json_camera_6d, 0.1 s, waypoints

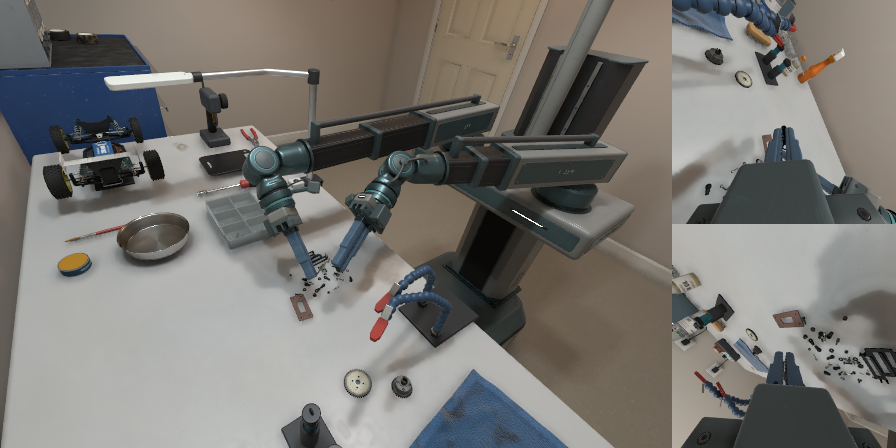R -51 98 643, 43 90 -3, 16 -5 99, 4. L 8 72 603, -51 79 -35, -54 -60 -58, 4. Camera 1277, 9 -79 -61
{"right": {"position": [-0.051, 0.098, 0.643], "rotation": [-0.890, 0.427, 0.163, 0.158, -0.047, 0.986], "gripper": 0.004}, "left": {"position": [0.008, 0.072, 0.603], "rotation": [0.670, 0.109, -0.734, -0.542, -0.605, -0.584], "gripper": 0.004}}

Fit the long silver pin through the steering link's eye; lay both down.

{"right": {"position": [-0.051, 0.098, 0.643], "rotation": [-0.890, 0.426, 0.161, 0.157, -0.046, 0.987], "gripper": 0.000}, "left": {"position": [0.006, 0.071, 0.601], "rotation": [0.718, 0.143, -0.681, -0.487, -0.596, -0.639], "gripper": 0.000}}
